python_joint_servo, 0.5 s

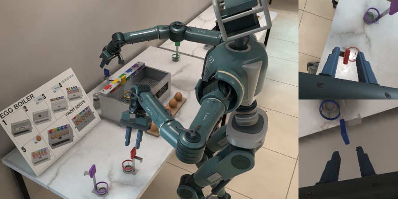R joints 96 -2 -107 35 -99 64 -125, 724 -68 159, 53 -11 -84, 22 98 1, 32. L joints 135 91 -129 130 75 -108 123, 314 446 164, 1 39 -92, 100 -5 0, 32. Torso joints 373. Base. Camera -84 1220 1005, 31 -75 -59, -92 -38 -1
right.servo_j([1.675, -0.026, -1.876, 0.619, -1.721, 1.111, -2.174])
right.gripper.move(0.032)
left.servo_j([2.352, 1.582, -2.244, 2.265, 1.301, -1.893, 2.143])
left.gripper.move(0.032)
torso.move(0.373)
base.move(0.000, 0.000, 0.000)

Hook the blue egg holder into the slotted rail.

right.servo_j([1.594, -0.046, -1.899, 0.578, -1.749, 1.038, -2.167])
